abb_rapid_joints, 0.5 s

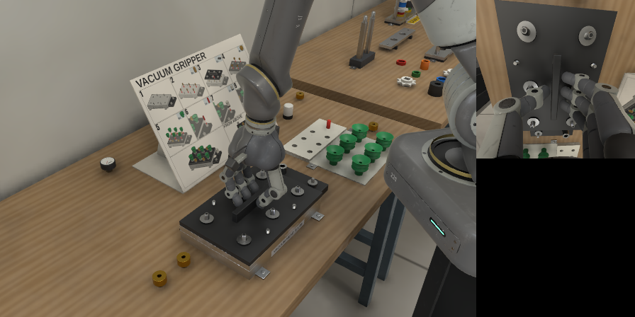R joints 28 29 -13 136 20 16 -15, 347 -250 883, 3 -4 -100, 62 -78 5, 19, tips 0 -22 175, 30 20 178, 0 20 178, -30 20 178. Torso joints 818. Base. Camera 562 501 1510, -19 -80 -56, -97 23 0
MoveAbsJ [28.4,29.0,-13.1,135.6,19.6,16.4,-15.0], vmax, fine, tool0;
g_MoveTo 18.9;
Set_thumb [0.0,-22.4,174.7];
Set_index [30.3,19.6,177.6];
Set_middle [0.0,19.8,178.0];
Set_ring [-30.3,19.6,177.8];
Set_torso [818.4];
Set_base [0.0,0.0,0.0];

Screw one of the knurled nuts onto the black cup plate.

MoveAbsJ [25.3,26.3,-17.3,133.5,14.0,26.0,-14.8], vmax, fine, tool0;
g_MoveTo 25.7;
Set_thumb [0.0,-26.1,175.5];
Set_index [30.3,23.2,177.8];
Set_middle [0.0,24.0,178.3];
Set_ring [-30.3,22.9,178.1];
Set_base [0.2,0.0,0.0];
